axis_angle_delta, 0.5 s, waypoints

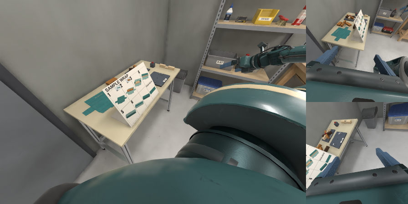R 216 -795 320, 72 -31 -62, -55 -80 -25, 110. L 331 250 399, 44 -77 -47, -89 -44 -12, 110. Base. Head -42 44. Camera 90 -55 604, 54 -48 -70, -67 -74 0

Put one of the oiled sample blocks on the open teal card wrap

right position: 0.0 0.0 0.0
left position: 0.0 0.0 0.0
base: 8.7 8.6 6.8
